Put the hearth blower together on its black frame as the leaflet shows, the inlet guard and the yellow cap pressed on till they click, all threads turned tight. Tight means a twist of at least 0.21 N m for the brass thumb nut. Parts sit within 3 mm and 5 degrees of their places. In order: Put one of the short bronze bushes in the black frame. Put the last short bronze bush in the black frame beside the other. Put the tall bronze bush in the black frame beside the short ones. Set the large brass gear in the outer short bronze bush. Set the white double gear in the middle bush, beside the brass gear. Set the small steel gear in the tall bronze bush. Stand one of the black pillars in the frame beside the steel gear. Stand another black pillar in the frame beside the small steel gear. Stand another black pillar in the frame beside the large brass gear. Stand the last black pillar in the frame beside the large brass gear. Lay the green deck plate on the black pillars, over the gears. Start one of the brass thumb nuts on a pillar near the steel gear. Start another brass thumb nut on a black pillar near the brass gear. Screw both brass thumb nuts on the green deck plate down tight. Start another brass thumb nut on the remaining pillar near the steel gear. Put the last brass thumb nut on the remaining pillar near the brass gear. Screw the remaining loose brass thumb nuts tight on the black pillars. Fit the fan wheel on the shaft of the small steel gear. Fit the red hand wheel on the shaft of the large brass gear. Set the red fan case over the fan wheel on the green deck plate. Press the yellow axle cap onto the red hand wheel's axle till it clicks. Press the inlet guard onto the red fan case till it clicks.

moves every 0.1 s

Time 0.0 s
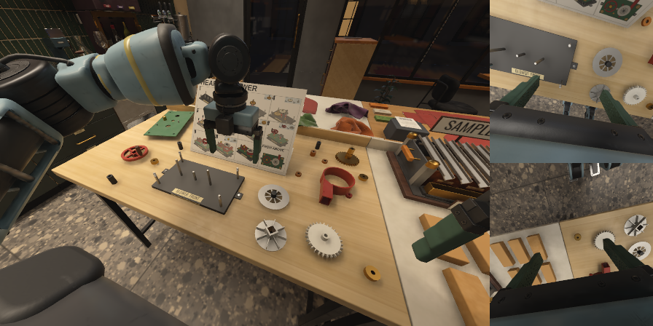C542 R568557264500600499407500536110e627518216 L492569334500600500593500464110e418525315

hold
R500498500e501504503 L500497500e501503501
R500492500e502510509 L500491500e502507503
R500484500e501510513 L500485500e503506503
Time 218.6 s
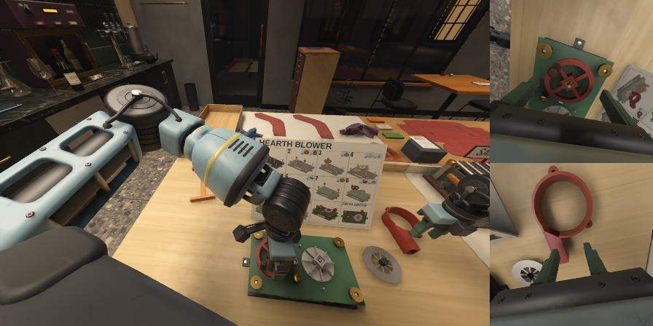C542 R635627309500600500600500492044e626564232 L516615293501600501500499600110e451536321

R476501504500497500500 L478464512500487500500
R484504502 L473475515500483500500
R492504501 L470486517500481501500
L470492517500481501500e464493499
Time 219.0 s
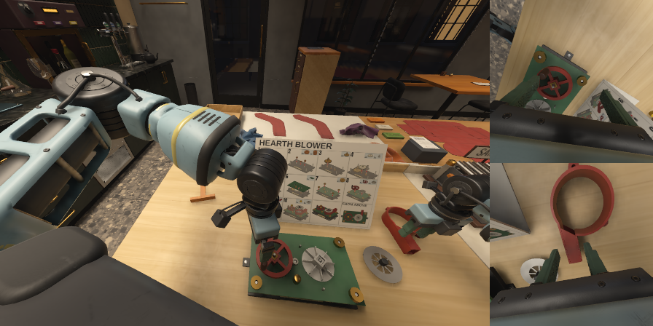C542 R629628309501600500600499494044e626565232 L505605299500600501475499597110e436529321

L470494517499481500500e465494497
L470495517500480500500
L470495517500481500500
L470496517500481501500
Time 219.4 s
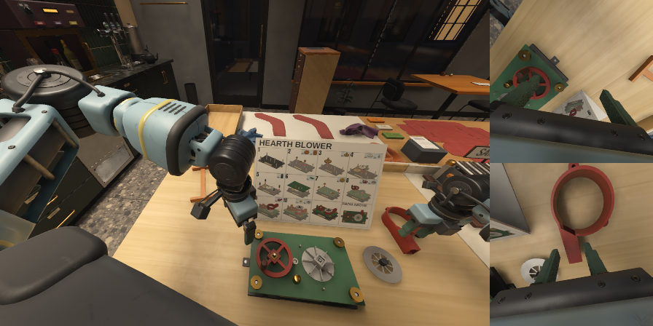C542 R629629309500600500600500494044e626566233 L492603306501600501448500586110e421528320

L469495518500481501500
L469495517500481500500e466498489
L469495517499481500500
L470495517500481500500
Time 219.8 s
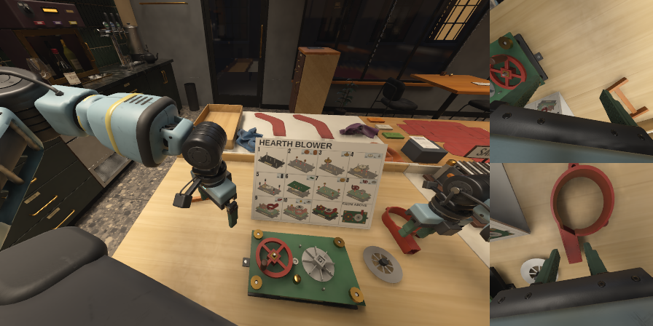C542 R629628309500600500600500494044e626565233 L479601314500600500426500567110e406527315

L470495518500480500500
L470495517500481500500
L475496514500484501500
L480498511500487501500e483499490
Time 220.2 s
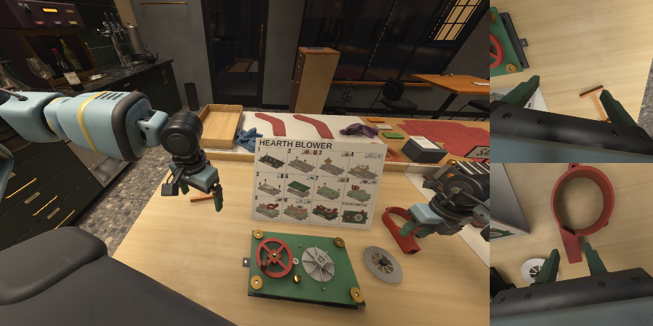C542 R629628309500600500600500494044e626565232 L467599320500600500411500546110e394530310

L489499506500493500500e491499494
L496499502500498500500
hold
hold
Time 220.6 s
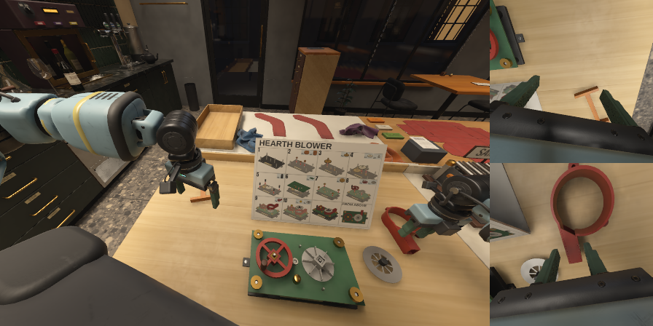C542 R629629309500600500600500494044e626566233 L465599322500600500409500542110e391530308

R501505500 L501500500
R501511500
R500516500
R500518500500499500500
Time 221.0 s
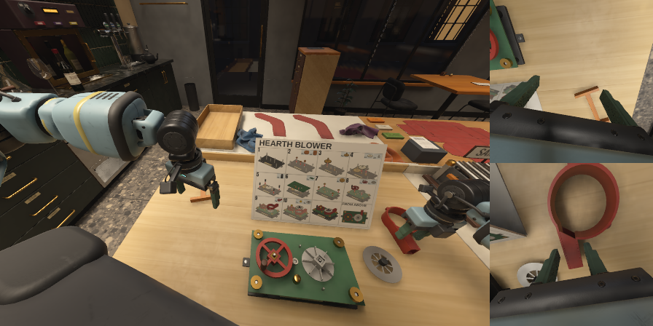C542 R629634310500600500600500494044e625567233 L466599322500600500409500542110e391530308

R500515500
R500511500
hold
R500502499
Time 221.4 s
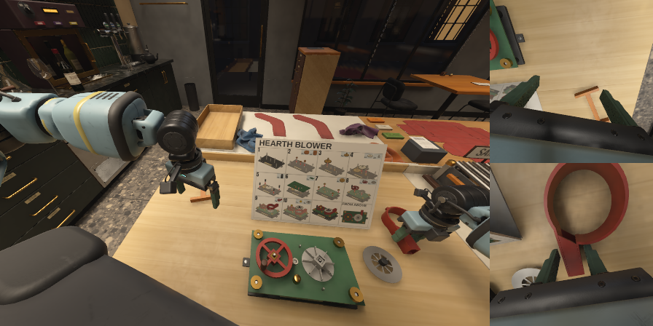C542 R629638309500600500600500495044e624569234 L466599322500600500409500542110e391530308

hold
R500500500500500500460
R500500501500500500460
R500500500500500500461
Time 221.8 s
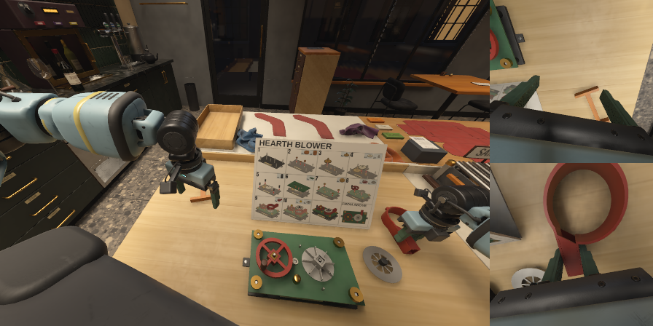C542 R629638309500600500600500495029e624569233 L466599322500600500409500542110e391530308

hold
R500500500
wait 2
R500492500 L500494500
R500483500 L500488500
R500470501 L500480500
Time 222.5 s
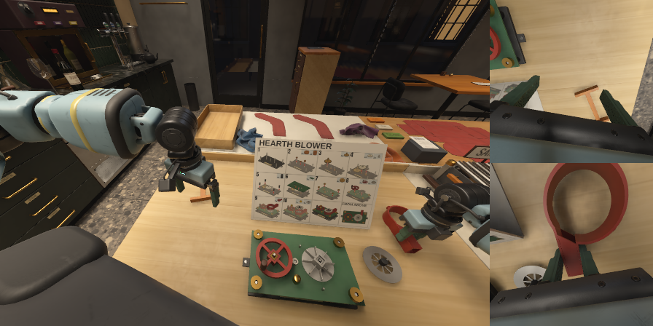C542 R629634309500600500600500495029e625568233 L466597321500600500409500542110e391529308

R500461500 L499477500
R500456500 L500480499
R500459500 L500486499
R500469500 L500493500
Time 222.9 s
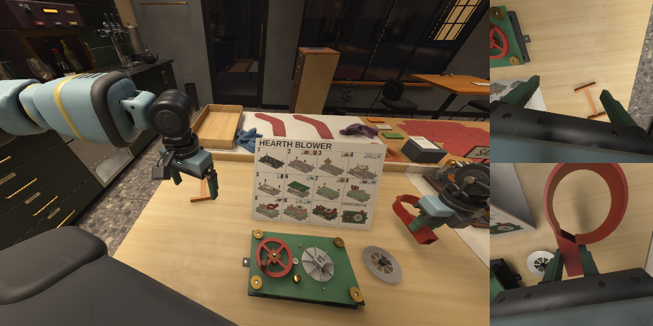C542 R629617310500600500600500495029e627561232 L466589321500600500409500542110e390527307

R500480500
R500490500
L500500500
R500499500
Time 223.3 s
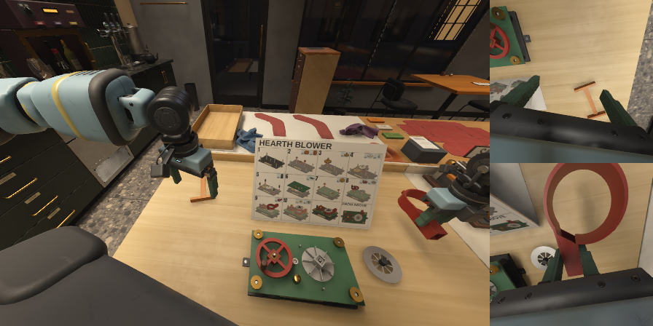C542 R629612309500600500600500495029e627559232 L466588322500600500409500542110e390526307

hold
B500500499
B501503493
B502508480
B503515465
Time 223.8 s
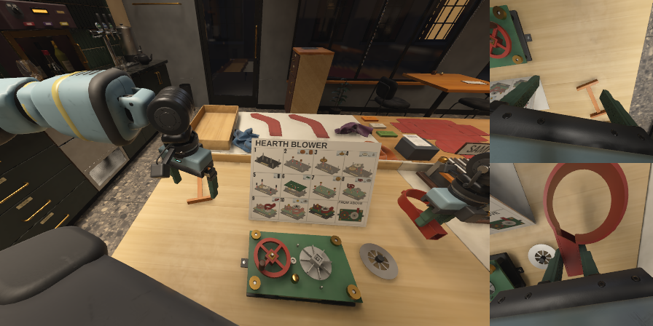C542 R629612309500600500600500495029e627559234 L465588322500600500409499542110e389526305

B504520452
B505525441
B506528433
B507530428
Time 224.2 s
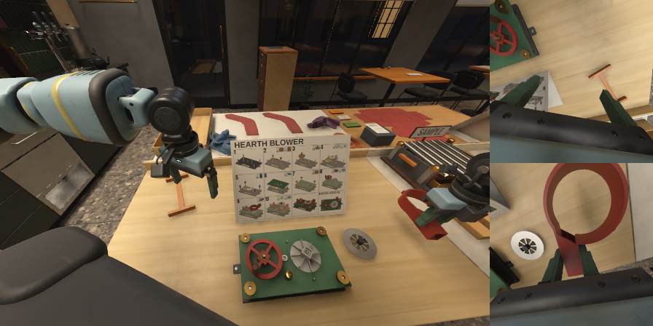C542 R629612309500600500600500495029e628559235 L466588322500600500409499542110e389526303

B508530427
B508530427
B507528431
B506525439
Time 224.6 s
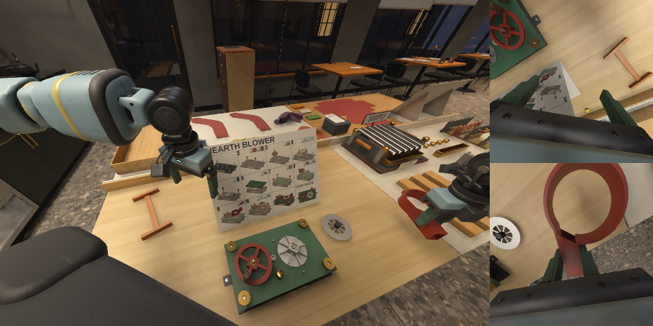C542 R629612309500600500600500495029e628559234 L466588322500600500409500542110e390526304

B504521449
B503516461
B502510474
B501505488
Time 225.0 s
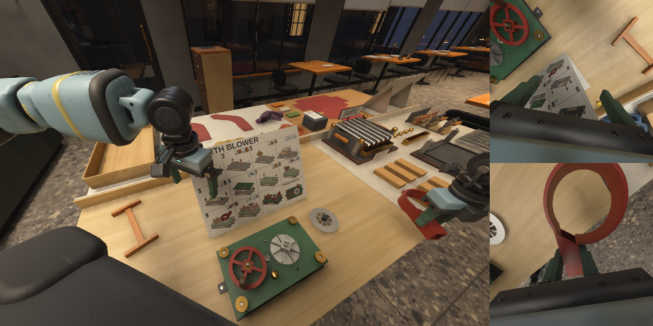C542 R629612309500600500600500495029e628559233 L466588322500600500409500542110e391526306

hold
hold
hold
hold
hold
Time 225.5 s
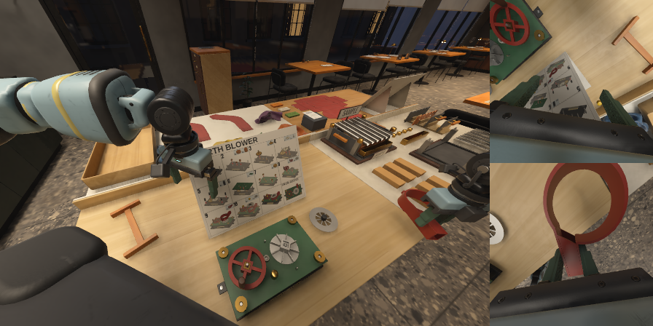C542 R629612309500600500600500495029e627559232 L466588322500600500409500542110e390526307

R494499500500494500500 L491505502500498500460
R487499501500487500500 L481512504500497500460
R482499501500483500500 L469520507500495500460
R481499502500481500500 L461525510500493500460
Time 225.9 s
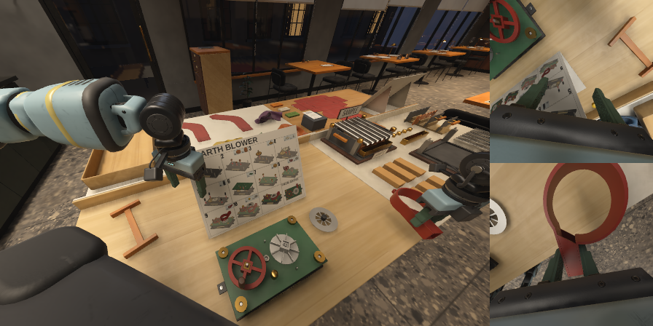C542 R624612310500600500599500511029e627559233 L458593323500600500408500538074e384531303

R482500502500481500500 L456528510500492500466
R482500501500481500500 L455528511500491500500
R482499501501481500500 L455528511500492500500
R482499501501481500500 L455528510500492500500
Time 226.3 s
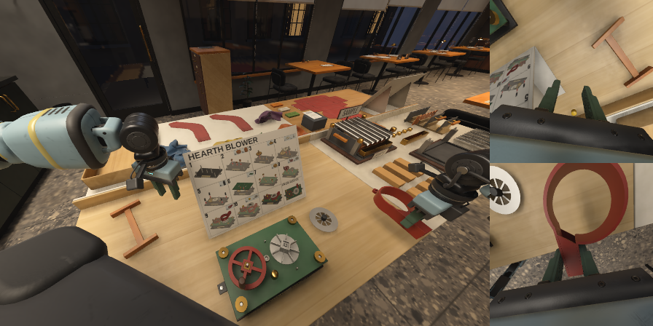C542 R617612310500600500592500539029e626560234 L439605328500600500404500527040e372540293

R481500502500481500500 L455529510500492500500
R481500502500481500500 L459527513500492500500
R482499502500482500500 L475521523500491500500e498501499
R482499501500482500500 L494515534501490500500e513493518
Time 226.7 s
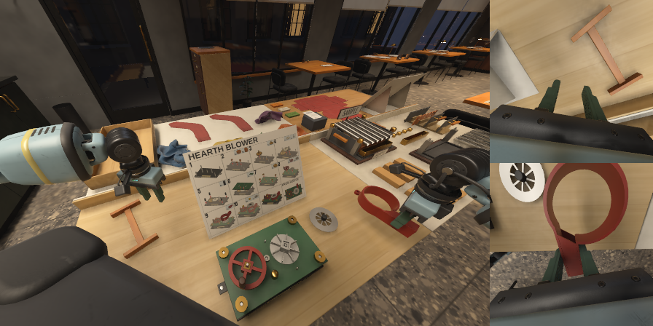C542 R609612311500600500578500563029e625560236 L423616334500600499401501514040e366545286

R482500501500481500500 L511508544501490501500
R482501502500481500500 L519507547500491501500
R482500502500481500500 L522505549500491500500
R482499501501481500500 L522504549501490499500e539493535
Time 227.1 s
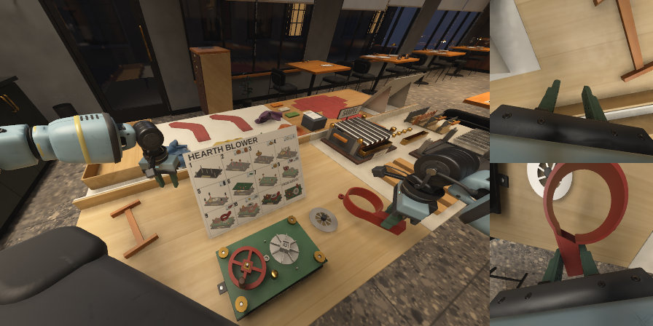C542 R601613311500600500557500582029e624560238 L429620354499600499400499500040e379542301

R481499501501481500500 L523504549501490499500
R481499501500482500500 L523505548501491500500
R482500502500482501500 L520516542500492500500
R482499502500481501500 L516525534500493500500
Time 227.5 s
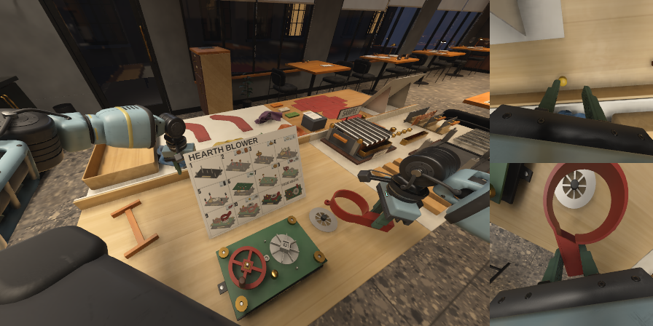C542 R593613312500600500532500595029e622561241 L438624374500600499401500486040e398544314

R481499501500481500500 L509527519501496500500
R481499501500481500500 L503522507
R482499501500481500500 L500513501
R481499501500481500500
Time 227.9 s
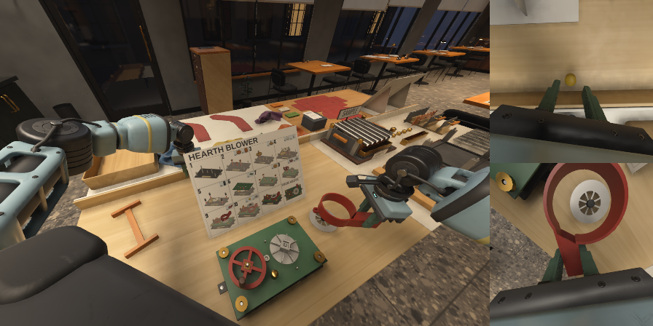C542 R585613313500600500503500600029e620561244 L440633380500600500401500483040e405550318

R482499502500481500500 L500500500
R482500502500482500500
R482500501500482500500
R481500501500481501500
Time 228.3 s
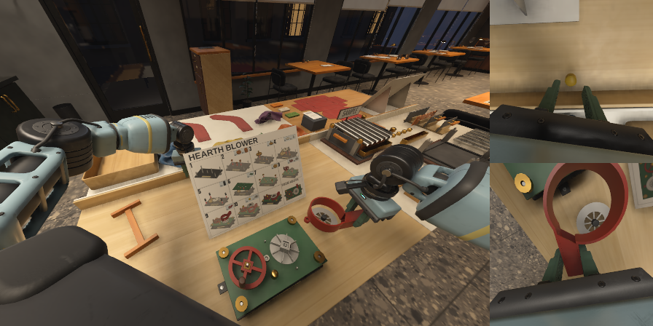C542 R577613313501600500475500597029e617561247 L440633380500600500401500483040e405550317

R481499501500481501500
R481499501500481500500
R481499501501481500500
R482500502500481500500
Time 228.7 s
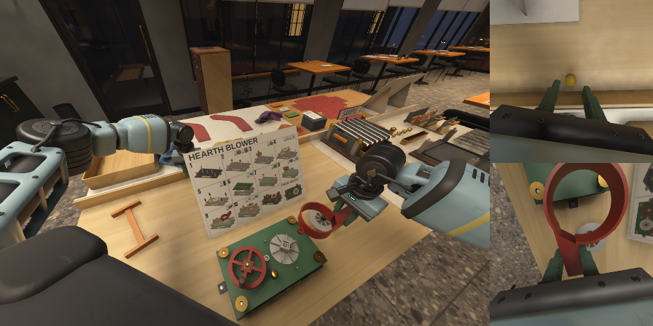C542 R569613314500600500449500586029e614561251 L440633380500600500401500483040e405550317

R482500502500481501500
R482500501500482501500
R481499501500482500500
R481499501500481500500
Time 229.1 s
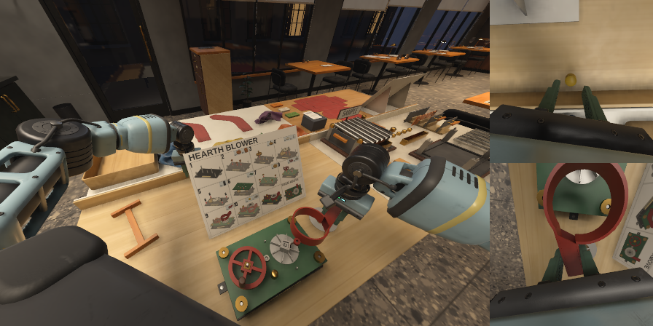C542 R561613314500600500427500568029e610561255 L440633380500600500401500483040e405550317

R481499501500481500500
R482500501500481500500
R482499502500481500500
R482499502500481500500
